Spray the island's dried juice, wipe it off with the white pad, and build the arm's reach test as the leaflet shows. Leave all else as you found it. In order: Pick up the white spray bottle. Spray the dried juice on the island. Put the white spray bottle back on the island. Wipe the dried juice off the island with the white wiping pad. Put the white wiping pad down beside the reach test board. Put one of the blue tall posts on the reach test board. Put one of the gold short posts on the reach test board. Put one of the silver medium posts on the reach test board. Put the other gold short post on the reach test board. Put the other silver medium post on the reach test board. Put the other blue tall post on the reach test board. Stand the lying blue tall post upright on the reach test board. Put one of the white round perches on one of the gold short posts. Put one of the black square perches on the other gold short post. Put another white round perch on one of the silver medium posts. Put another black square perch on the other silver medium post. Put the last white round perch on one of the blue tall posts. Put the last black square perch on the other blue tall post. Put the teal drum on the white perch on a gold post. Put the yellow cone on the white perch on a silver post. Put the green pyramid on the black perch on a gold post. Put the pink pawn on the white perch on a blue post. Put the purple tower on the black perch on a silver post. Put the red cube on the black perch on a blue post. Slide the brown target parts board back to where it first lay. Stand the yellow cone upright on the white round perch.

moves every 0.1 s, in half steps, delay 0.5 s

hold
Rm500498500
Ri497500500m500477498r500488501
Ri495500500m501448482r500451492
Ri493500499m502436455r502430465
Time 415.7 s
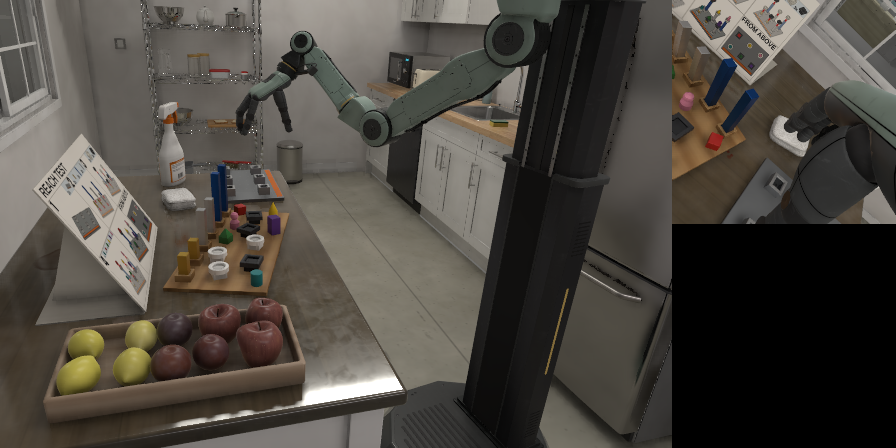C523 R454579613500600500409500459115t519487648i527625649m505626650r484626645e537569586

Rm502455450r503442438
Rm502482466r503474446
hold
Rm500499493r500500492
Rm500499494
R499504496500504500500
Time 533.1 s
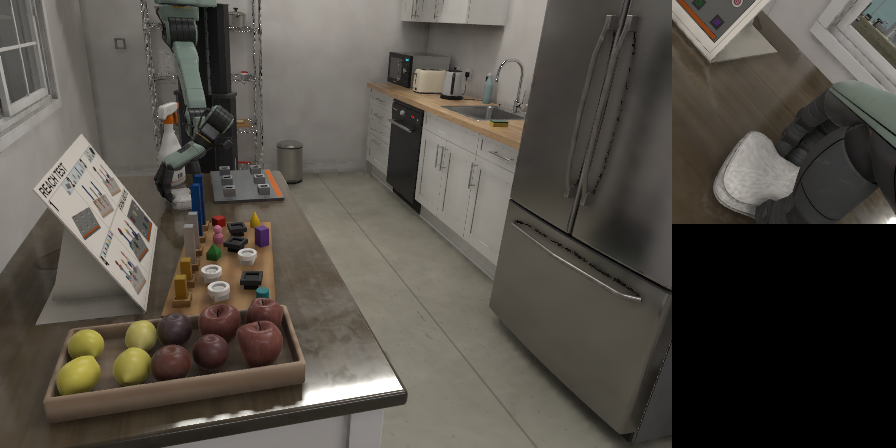C523 R389631604492599493418490443050t519517649i527586651m505586651r484591646e381596705

Rt500482500i500526499m500521500r500522500
Rt500483499i500523498m500524498r500518499
R498504499t500488499i500513499
Rt500496500i500504500m500507499
hold
Rt500502500i500499500
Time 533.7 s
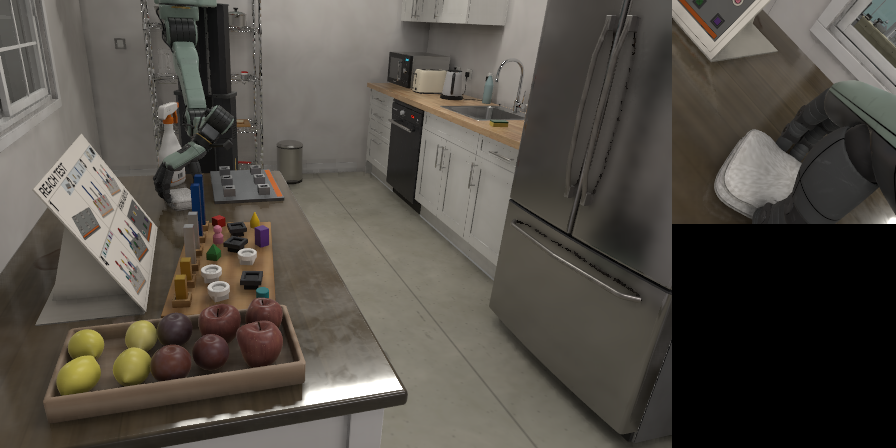C523 R389632604492599494418490443070t519509649i527599651m505598651r484603647e381596705

hold
R500498500
hold
R500496500
R500494500
R500492500
R500490500
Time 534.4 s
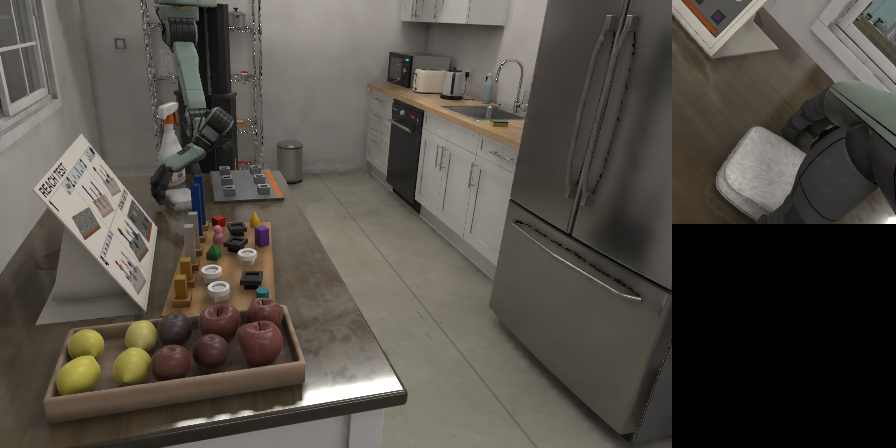C523 R389633604492599494418490443100t519497649i527616650m505616650r484616645e381597705

R500484500
R500478500
R500474500
R500472500
R500470500
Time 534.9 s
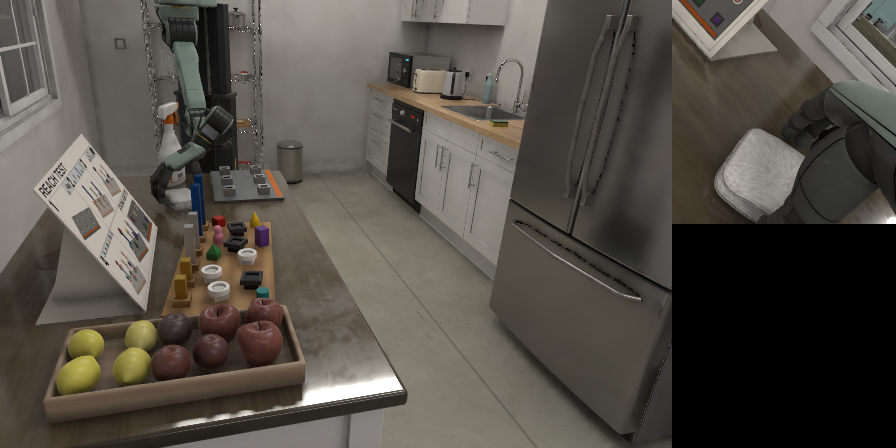C523 R389632604492599494418490443100t519497649i527616650m505616650r484616645e381597705

R500472500
R500480500
R500486500
R500492500
hold
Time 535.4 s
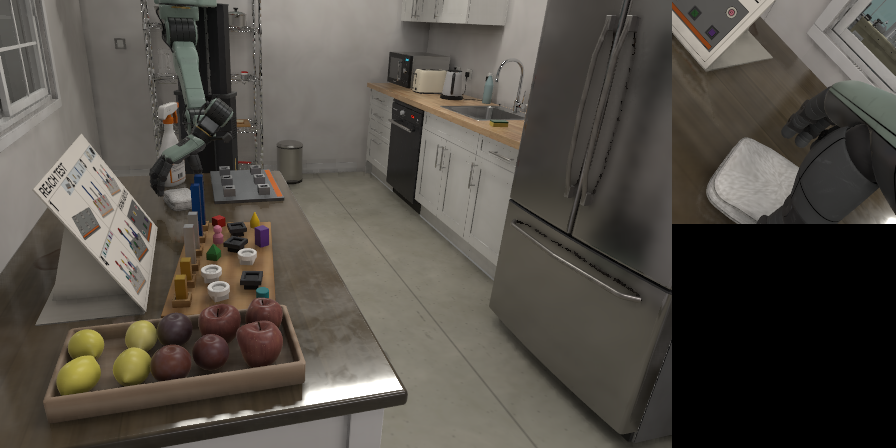C523 R389626604492599494418490443100t519497649i527616650m505616650r484616645e382595704

hold
R500498500
R500490500e500492500
R500474500e500476500
R499460502e500462500
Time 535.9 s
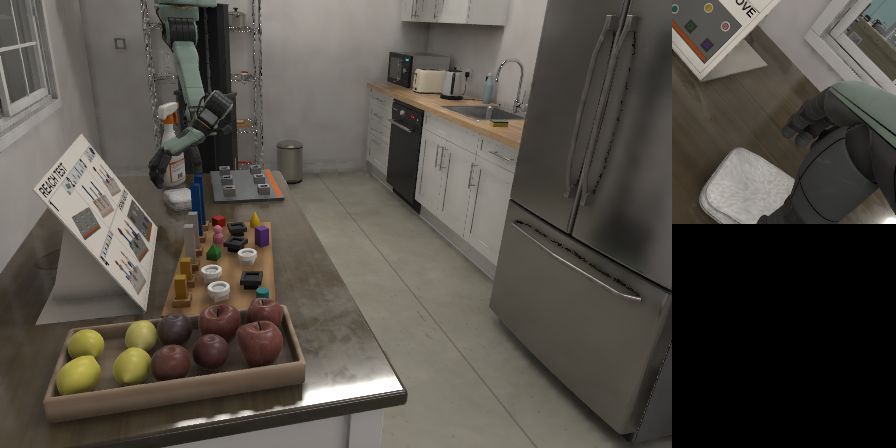C523 R389620604492599494418490443100t519497649i527616650m505616650r484616645e382594703

R499452502e501456498
R499452502e501456498
R500456500e501458498
R501462498e500460500
R500474500e499464502
Re499480502
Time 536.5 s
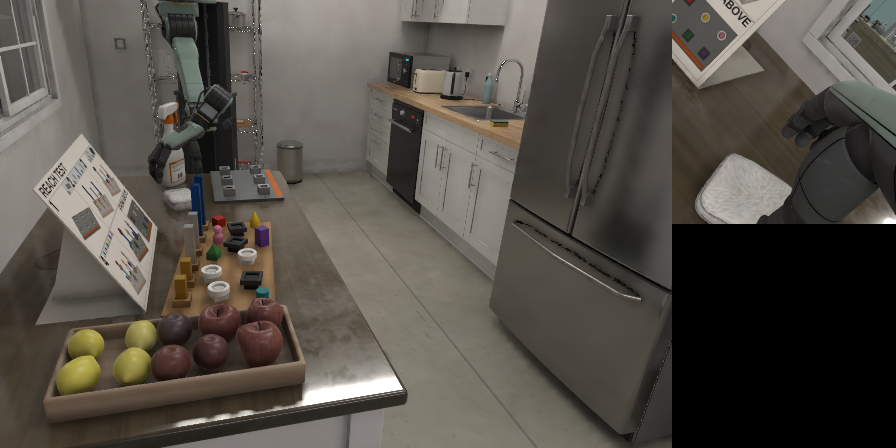C523 R389615604492599494418490443100t519497649i527616650m505616650r484616645e383589703

hold
R500500500
hold
hold
hold
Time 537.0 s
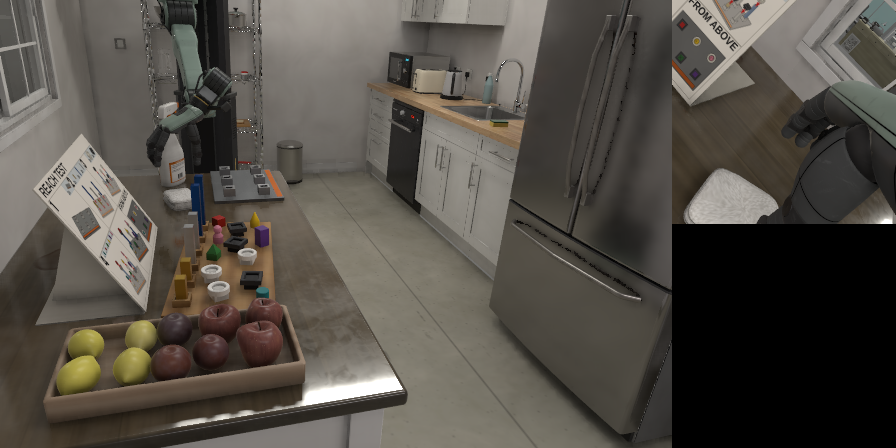C523 R389603604492599494418490443100t519497649i527616650m505616650r484616645e383578702

B500500502
B500500505
B500500509
B500500512
B500500516
B500500519
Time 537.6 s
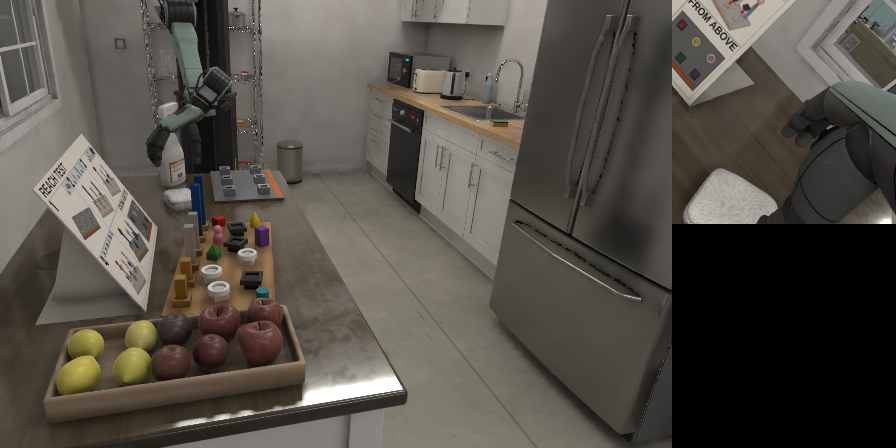C523 R389603604492599494418490443100t519497649i527616650m505616650r484616645e382577703

B500500522
B500500525
R502500501 B500500528
B500500531
B500500534
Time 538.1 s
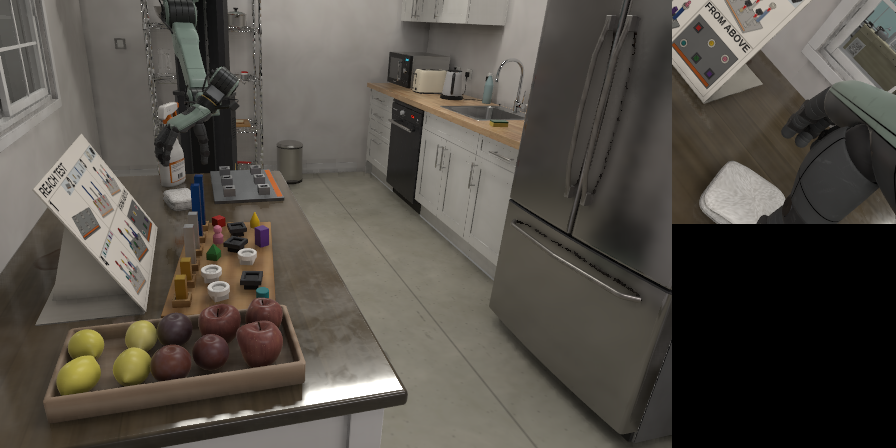C523 R396603606492599494421490440100t519497649i527616650m505616650r484616645e386577704

B500500537
B500500540
B500500542
B500500545
B500500548
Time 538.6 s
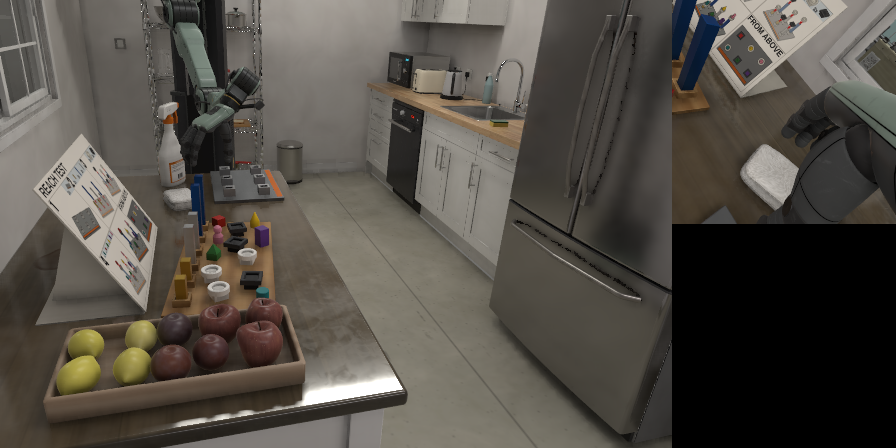C523 R415603611493599493427490432100t519497649i527616650m505616650r484616645e394577707

B500500550
R502498501 B500500552
B500500555
B500500557
B500500559
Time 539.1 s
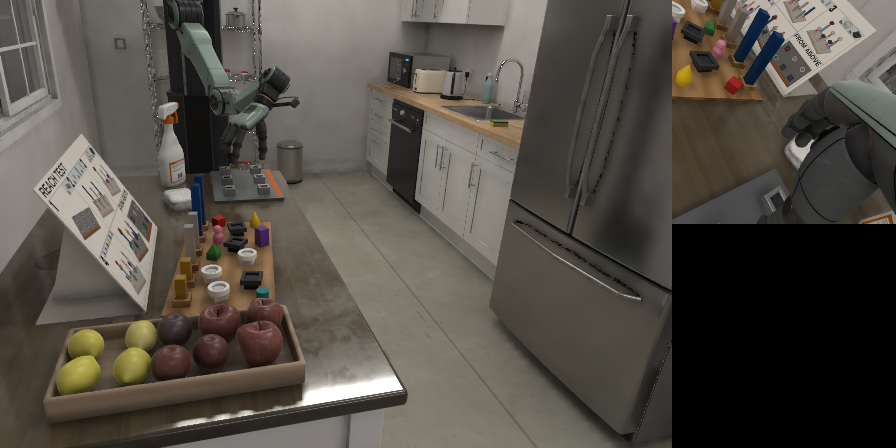C523 R442603622494599492439490422100t519497649i527616650m505616650r484616645e407577714

B500500560
B500500562
B500500564
B500500565
B500500566
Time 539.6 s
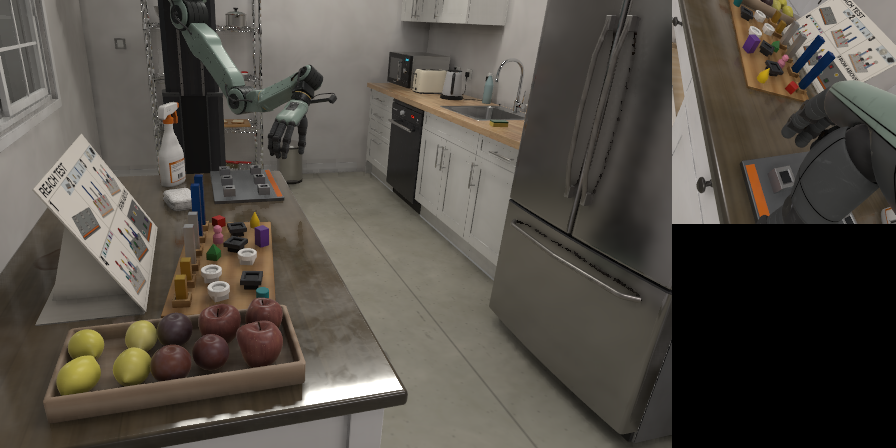C523 R475603644496599491456490411100t519497649i527616650m505616650r484616645e421577726

B500500567
B500500568
R500500500 B500500569
B500500570
B500500570
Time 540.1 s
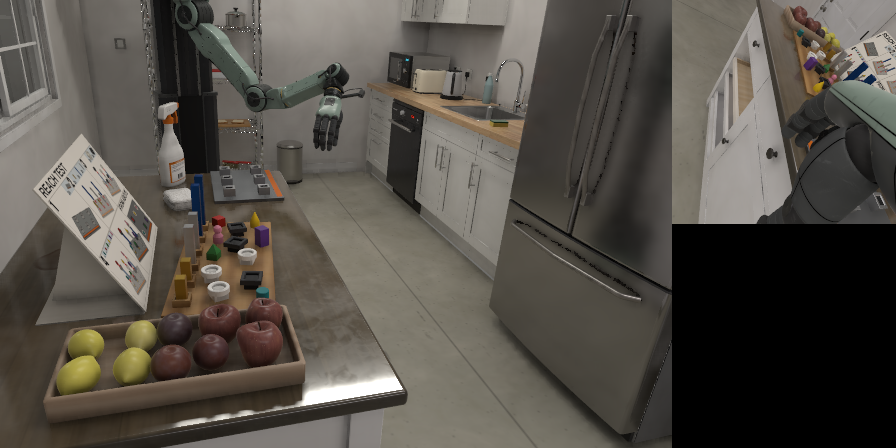C523 R506603677498599490479490403100t519497649i527616650m505616650r484616645e434577744

B500500570
B500500571
B500500571
B500500570
B500500570
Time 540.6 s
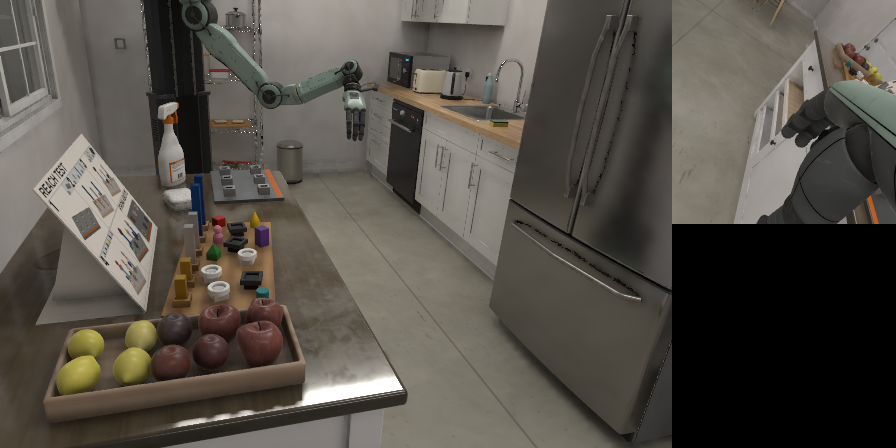C523 R531603721501599490506490401100t519497649i527616650m505616650r484616645e443577766

B500500570
B500500569
B500500568
B500500567
B500500566
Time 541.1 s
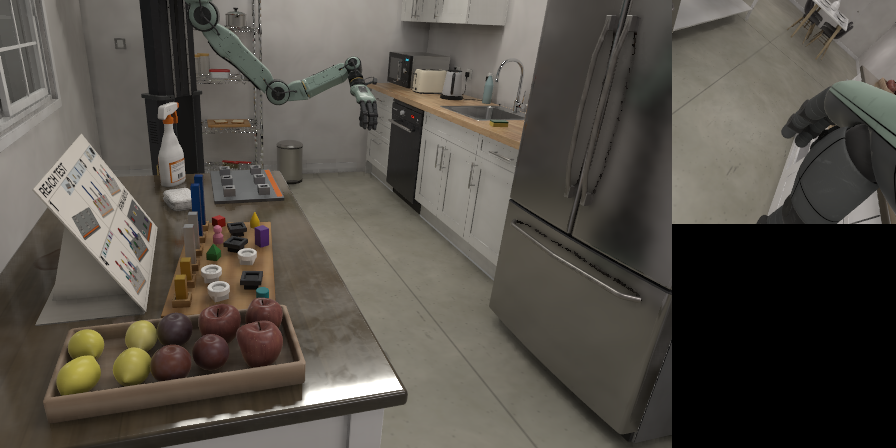C523 R542603771504599490533490406100t519497649i527616650m505616650r484616645e446577791

B500500565
B500500564
B500500562
B500500560
B500500558
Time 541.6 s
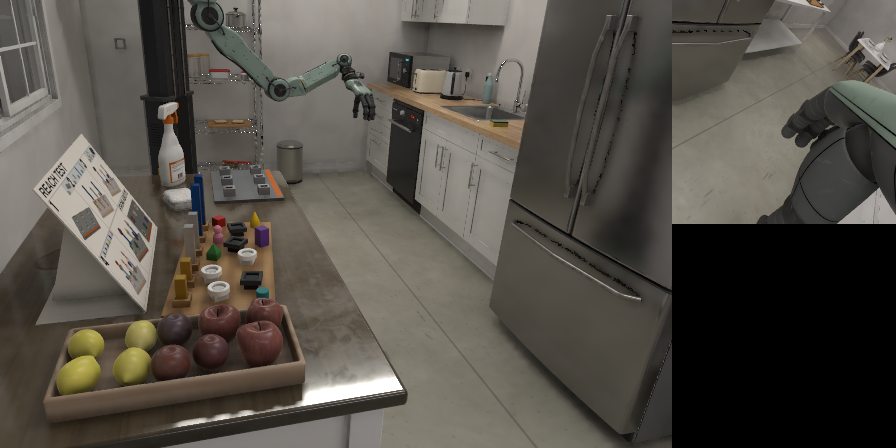C523 R540603821506599492557490418100t519497649i527616650m505616650r484616645e442577814

B500500556
B500500554
B500500553
B500500550
B500500547
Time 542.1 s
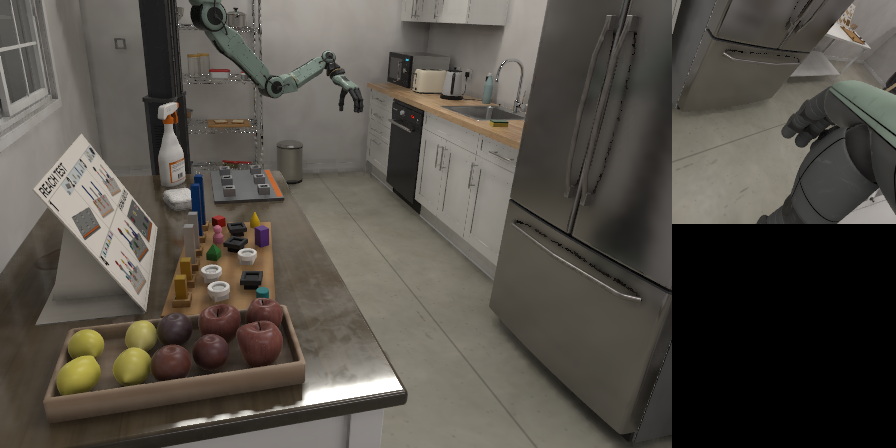C523 R527603865508599493575490435100t519497649i527616650m505616650r484616645e433577835

R500500497 B500500545
B500500542
B500500539
B500500537
B500500534
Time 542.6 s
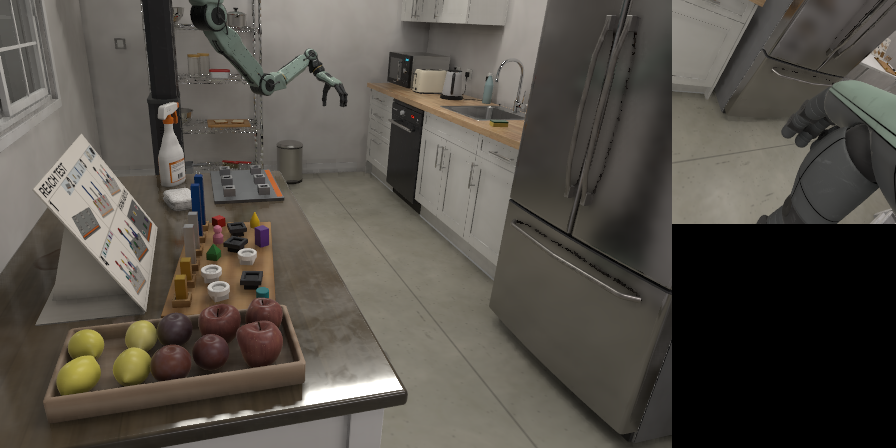C523 R507603899509599495587490452100t519497649i527616650m505616650r484616645e421577850

B500500531
R502500499 B500500528
B500500525
B500500521
B500500518
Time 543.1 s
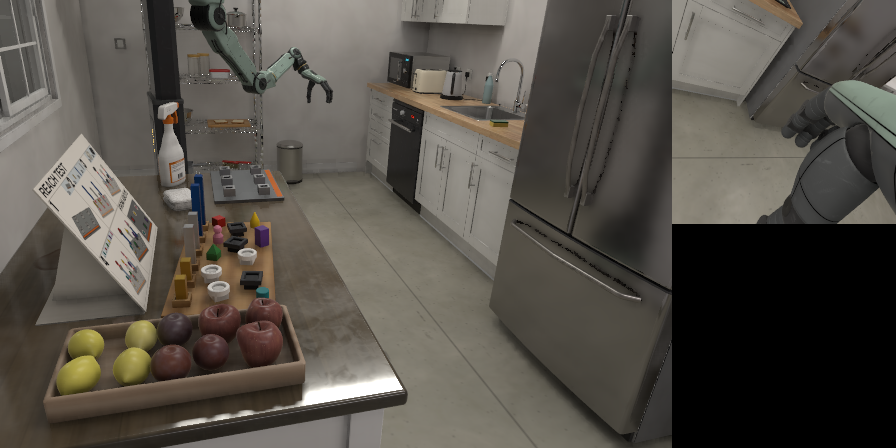C523 R487603922510599497594490466100t519497649i527616650m505616650r484616645e410577859

R502500499 B500500515
B500500512
B500500508
B500500505
hold
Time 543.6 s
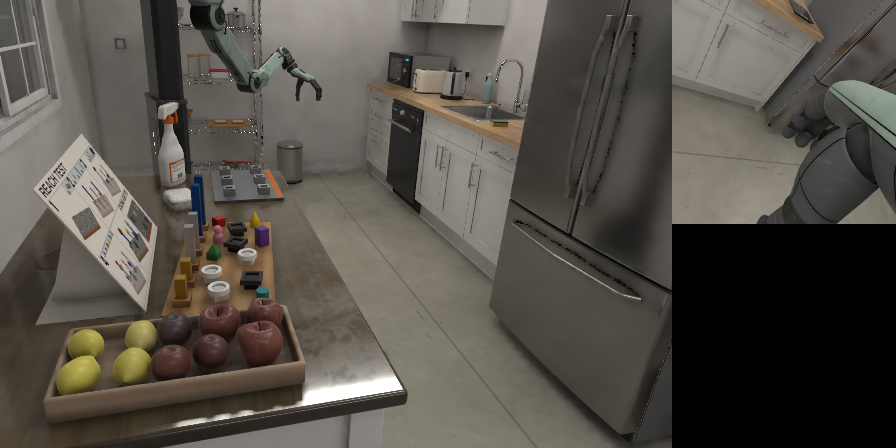C523 R472603934510599498597490476100t519497649i527616650m505616650r484616645e403577864

B503500497
B508500492
B513500486
B518500481
B523499477
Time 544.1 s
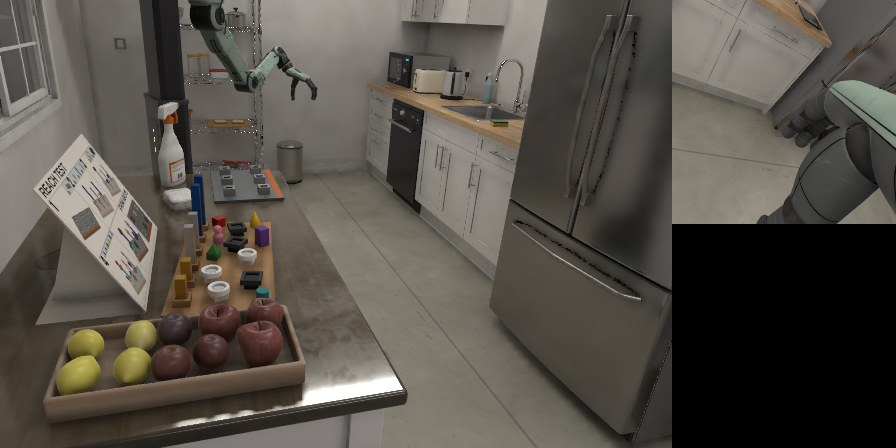C523 R466603939510599498598490480100t519497649i527616650m505616650r484616645e400577866

R503500498 B528499472
B533499470
B537499466
B541498460
B545498456
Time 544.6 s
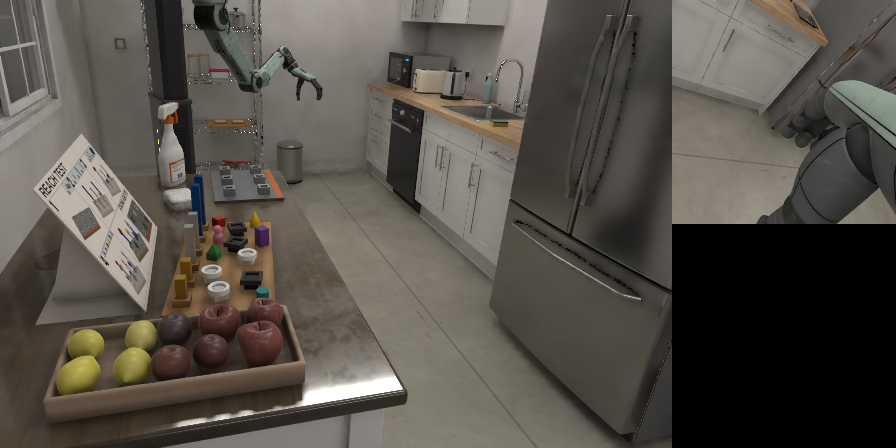C523 R476603938510599498597490477100t519497649i527616650m505616650r484616645e407577867

B549498454
B552498451
R503500497 B555497447
B558497444
B560497444
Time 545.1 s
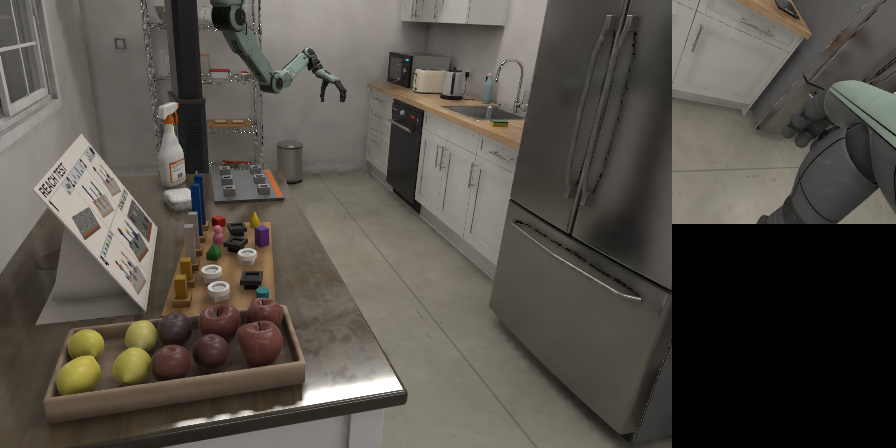C523 R512603930510599497593490464100t519497649i527616650m505616650r484616645e434577869

B561497442
B562496439
B564496438
B565496439
B564496439
